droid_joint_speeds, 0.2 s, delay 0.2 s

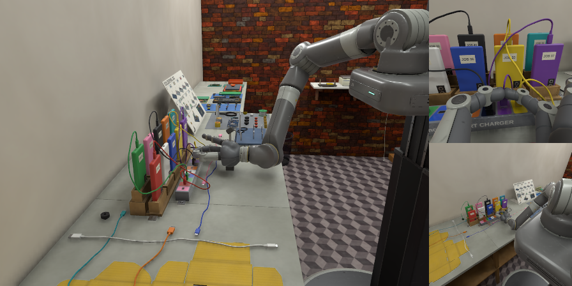R joints 67 100 33 101 -24 -90 84, 653 -220 874, 98 -20 -1, -20 -98 -8, 0, tips 0 -4 159, 30 126 156, 0 15 162, -30 126 155. Torso joints 913. Base. Camera 583 951 1338, 0 -94 -34, -100 1 -1

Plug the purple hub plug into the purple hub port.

[-0.02, 0.06, -0.01, -0.08, -0.02, 0.01, 0.02, 1.00, 0.000, 0.000, 0.000, 0.000, 0.000, 0.000, 0.000, 0.000, 0.000, 0.000, 0.000, 0.000, 0.000, 0.000, 0.000, 0.00]
